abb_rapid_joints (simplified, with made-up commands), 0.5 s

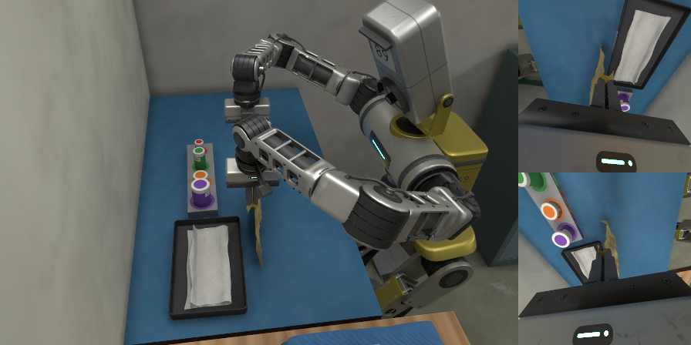R joints 107 43 -82 104 -70 100 -17, 407 -148 1010, 1 10 -99, -99 13 1, 2. L joints 124 25 -106 91 -56 84 -36, 434 65 1010, -1 -11 -99, 99 -13 0, 2. Torso joints 308. Base. Camera 555 768 1724, -14 -74 -66, -98 19 0
T_ROB_R: MoveAbsJ [107.5,42.8,-82.0,104.0,-70.1,100.2,-17.4], v10, fine, tool0;
T_ROB_R: g_MoveTo 2.3;
T_ROB_L: MoveAbsJ [123.5,25.4,-105.8,91.2,-56.4,84.4,-36.2], v10, fine, tool0;
T_ROB_L: g_MoveTo 2.2;
Set_torso [307.7];
Set_base [0.0,0.0,0.0];

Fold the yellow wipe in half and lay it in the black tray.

T_ROB_R: MoveAbsJ [110.6,24.8,-81.7,81.6,-72.0,103.2,-22.7], v200, fine, tool0;
T_ROB_R: g_MoveTo 3.1;
T_ROB_L: MoveAbsJ [124.1,28.7,-105.1,77.3,-58.1,93.6,-48.9], v200, fine, tool0;
T_ROB_L: g_MoveTo 3.0;
Set_base [0.2,0.0,0.0];
